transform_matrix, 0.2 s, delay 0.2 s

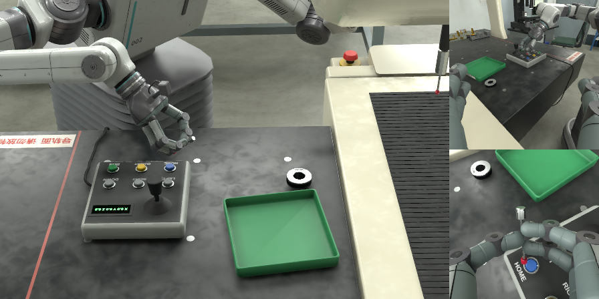R 562 -272 105, 66 23 -71, 34 -94 0, 0, tips 0 -9 130, 12 5 131, -12 5 131. L 562 209 247, -2 -99 -16, -100 3 -7, 126, tips 0 75 145, 12 -74 147, -12 -74 147. Camera 1499 -1018 965, -60 54 -59, 69 72 -4
right matrix: 0.669 0.336 0.663 0.562 0.242 -0.942 0.234 -0.272 0.703 0.004 -0.711 0.105; gripper: 0.000; thumb: 0.000 -0.009 0.130; index: 0.012 0.005 0.131; middle: -0.012 0.005 0.131
left matrix: -0.070 -0.997 -0.020 0.562 -0.154 0.030 -0.988 0.209 0.986 -0.066 -0.156 0.247; gripper: 0.126; thumb: 0.000 0.075 0.145; index: 0.012 -0.074 0.147; middle: -0.012 -0.074 0.147

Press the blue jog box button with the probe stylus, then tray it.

right matrix: 0.670 0.337 0.662 0.558 0.241 -0.942 0.235 -0.284 0.702 0.002 -0.712 0.098; thumb: 0.000 0.006 0.119; index: 0.012 -0.008 0.122; middle: -0.012 -0.008 0.122
left matrix: -0.069 -0.997 -0.020 0.563 -0.154 0.031 -0.988 0.209 0.986 -0.065 -0.156 0.246
